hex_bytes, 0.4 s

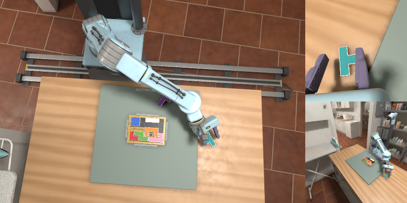R 210 984 50, 40 55 -73, -88 0 -48, 50. Base. Camera 1028, -1 98 22, 100 1 0

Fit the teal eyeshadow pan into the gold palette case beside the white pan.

7C880982B8008008005BC800800800
